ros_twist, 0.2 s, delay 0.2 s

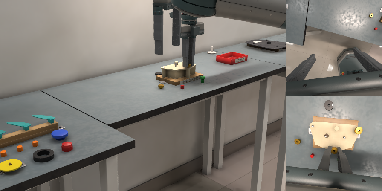R 625 -119 75, 0 0 -100, -45 -89 0, 20. L 559 259 229, 0 0 -100, 0 -100 0, 128. Camera 91 1384 491, 42 -85 -33, -90 -44 -1

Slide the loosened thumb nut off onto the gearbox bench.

right_twist: {linear: {x: 0.000, y: 0.000, z: 0.000}, angular: {x: 0.00, y: 0.00, z: 1.92}}
right_gripper: {position: 0.000}
left_twist: {linear: {x: 0.000, y: 0.000, z: 0.000}, angular: {x: 0.00, y: 0.00, z: 0.00}}
left_gripper: {position: 0.128}
